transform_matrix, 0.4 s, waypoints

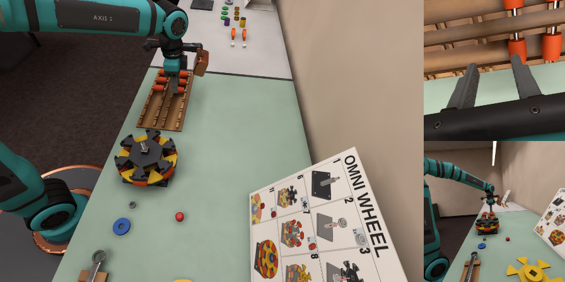R 473 371 76, 0 -1 -100, 1 100 -1, 42. Camera 590 -260 581, 3 60 -80, 100 2 5
matrix: -1.000 0.010 -0.002 0.473 0.010 1.000 -0.005 0.371 0.002 -0.005 -1.000 0.076; gripper: 0.042

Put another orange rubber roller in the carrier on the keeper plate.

matrix: -0.998 0.070 0.001 0.478 0.070 0.998 0.003 0.407 -0.001 0.003 -1.000 0.065
